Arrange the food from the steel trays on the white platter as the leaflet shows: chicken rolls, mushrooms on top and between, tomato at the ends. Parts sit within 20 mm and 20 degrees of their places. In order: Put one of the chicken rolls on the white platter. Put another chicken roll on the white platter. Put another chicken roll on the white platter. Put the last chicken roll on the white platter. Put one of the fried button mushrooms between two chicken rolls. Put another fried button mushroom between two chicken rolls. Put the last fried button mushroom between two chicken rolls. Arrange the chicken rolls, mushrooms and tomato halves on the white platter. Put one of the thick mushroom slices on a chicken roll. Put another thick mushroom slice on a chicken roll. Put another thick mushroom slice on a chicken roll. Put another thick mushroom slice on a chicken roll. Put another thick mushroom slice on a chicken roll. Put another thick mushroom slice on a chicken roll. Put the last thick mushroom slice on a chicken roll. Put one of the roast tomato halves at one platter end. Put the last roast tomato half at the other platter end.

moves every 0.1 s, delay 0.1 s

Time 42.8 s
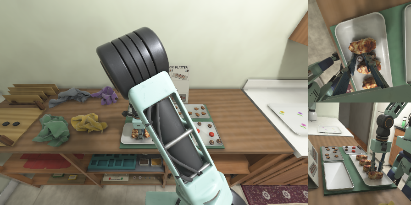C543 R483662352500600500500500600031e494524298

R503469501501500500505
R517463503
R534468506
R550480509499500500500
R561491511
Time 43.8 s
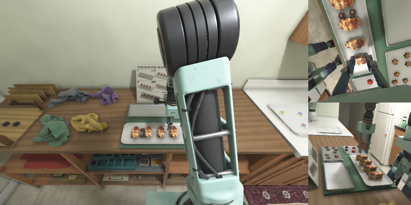C543 R525646359499600500500500600036e515514298

R566500511
R566500511
R565500512
R565501512
R565501511
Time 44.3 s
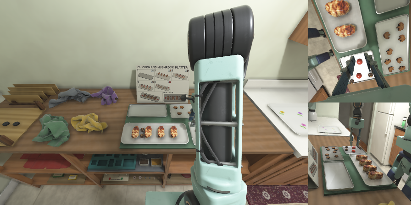C543 R564646366499600500500500600036e529518308

R564504511
R561508511
R545516508
R526521505
R511516502
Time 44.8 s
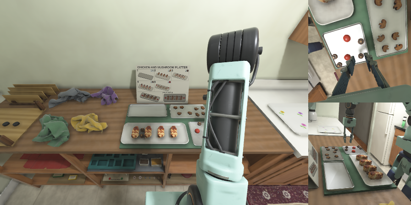C543 R593651371499600499500501600036e545527319

R503508501
hold
hold
hold
R500510500
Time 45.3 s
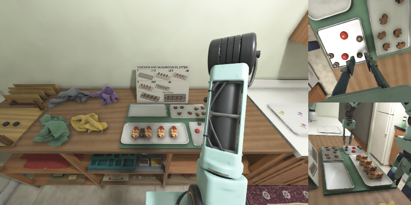C543 R595655371500600500500500600036e547530322

R501518500
R501519499
R501513499
R500508500
R500504501
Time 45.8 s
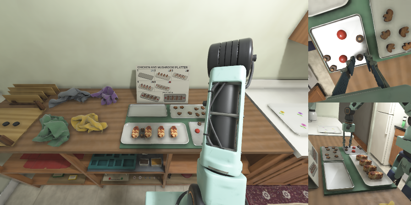C543 R595662371500600500500500600036e549533324

hold
R499500500
R499500500500500500487
hold
hold
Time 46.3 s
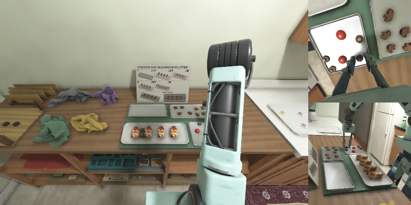C543 R595663371500600500500500600029e549534325

hold
hold
hold
R500490500
R498479499
R487471498
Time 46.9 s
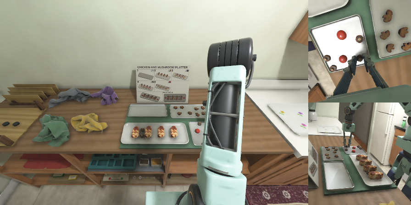C543 R595660371500600500500500600024e548533324

R472470497
R455479497
R443491496
R438498495
R436499494
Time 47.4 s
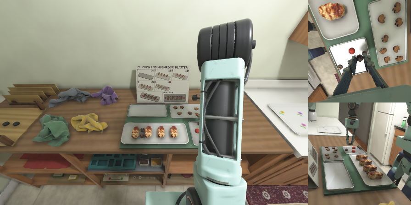C543 R574649370500600500500500600024e537523315

R436500494e468492485
R437500494e469494486
R436500495
R437500495
R437500495
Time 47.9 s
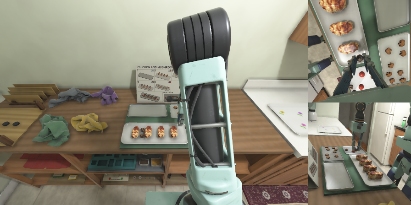C543 R539649367501600500500500600024e520519307

R437500495
R439502495
R444505495
R459508496
R476510498
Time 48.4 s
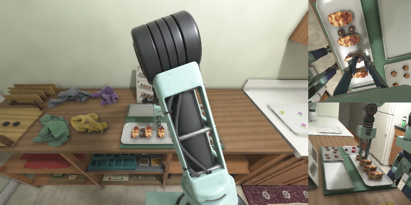C543 R507650364501600500500500600024e506519301

R490507500
R497503500
hold
hold
R500507501
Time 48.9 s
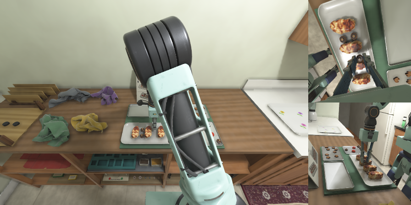C543 R503653364500600500500500600024e503521302

R500515500
R500519500
R501517500
R500513500
R500508500
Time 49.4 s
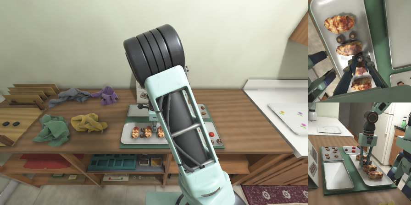C543 R503661364500600500500500600024e502524306

R500504500
R501502500500500500507
hold
R500501500
hold
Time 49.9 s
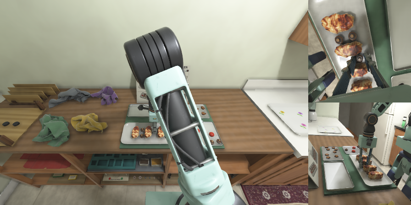C543 R503662364500600500500500600031e502525307

hold
hold
R500484500
R504468500500500500504
R521464503
R540471506
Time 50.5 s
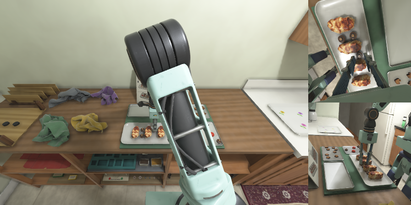C543 R505654364500600500500500600035e503522303

R556483509
R567493510
R569499511
R569501512
R568500511
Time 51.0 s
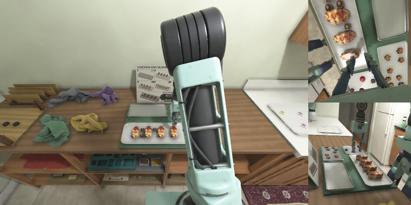C543 R533647368500600500500500600035e517518305

R569500510
R570503511
R566506511
R550513508
R532518505
